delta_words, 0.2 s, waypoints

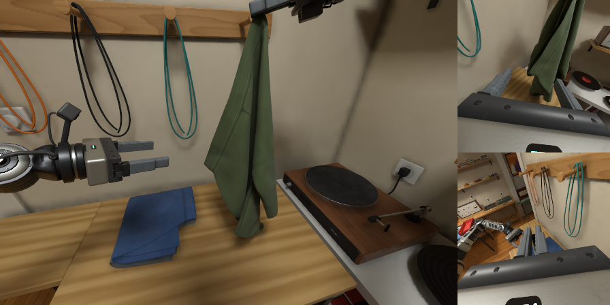R 53 -86 422, -96 26 13, 14 3 99, 8. L -167 185 336, 76 21 62, 63 0 -78, 87. Base. Head -14 29. Camera 1341, 0 48 88, 100 0 0

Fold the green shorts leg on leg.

R left 2 up 6 near 2 tipaway 1 close 3 L left 15 down 59 near 8 tipaway 1 cw 1 tipright 2 open 3 B500500499
